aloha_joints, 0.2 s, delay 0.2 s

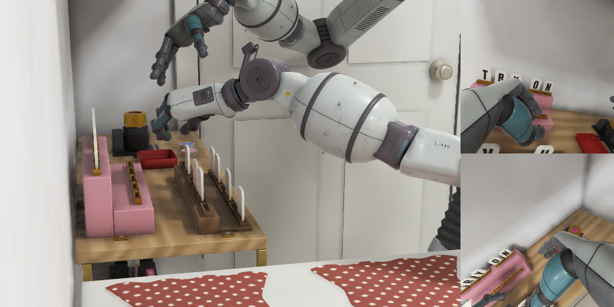R joints 44 44 -29 120 44 -81 107, 675 -154 261, 20 73 -65, 70 -57 -43, 119, tips 21 -14 152, 30 130 154, 6 130 155. L joints 30 26 -29 111 24 -49 68, 698 22 148, 24 -72 -66, -97 -24 -9, 21, tips 21 -37 153, 29 -78 155, 6 -78 155. Torso joints 538. Base. Camera 791 1537 482, -13 -96 -25, -99 14 -1
[0.524, 0.455, -0.503, 1.944, 0.410, -0.864, 1.181, 0.17, 0.021, -0.037, 0.153, 0.029, -0.078, 0.155, 0.006, -0.078, 0.155, 0.772, 0.760, -0.499, 2.101, 0.771, -1.416, 1.870, 1.00, 0.021, -0.014, 0.152, 0.030, 0.130, 0.154, 0.006, 0.130, 0.155, 0.538, 0.000, 0.000, 0.000]

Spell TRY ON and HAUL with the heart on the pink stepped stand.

[0.477, 0.495, -0.502, 1.986, 0.433, -0.851, 1.164, 0.17, 0.021, -0.037, 0.153, 0.029, -0.078, 0.155, 0.006, -0.078, 0.154, 0.773, 0.760, -0.499, 2.100, 0.770, -1.417, 1.870, 1.00, 0.021, -0.014, 0.152, 0.030, 0.130, 0.154, 0.006, 0.130, 0.155, 0.538, 0.000, 0.000, 0.000]
